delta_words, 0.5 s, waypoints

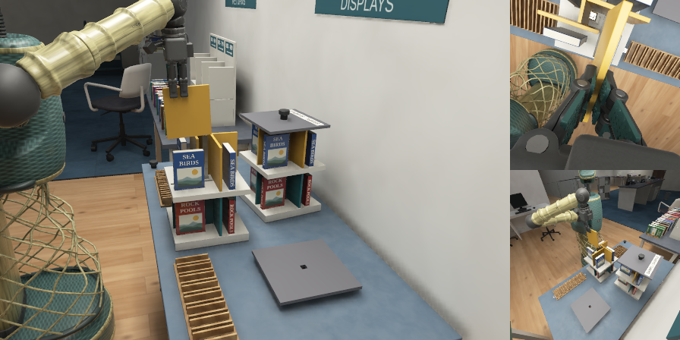R -211 235 1115, 3 100 6, 32 4 -95, 8. Base. Camera 725, 1 39 92, 100 -4 0

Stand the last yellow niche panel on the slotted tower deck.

R right 4 down 127 near 5 tipaway 0 close 8 B500500500
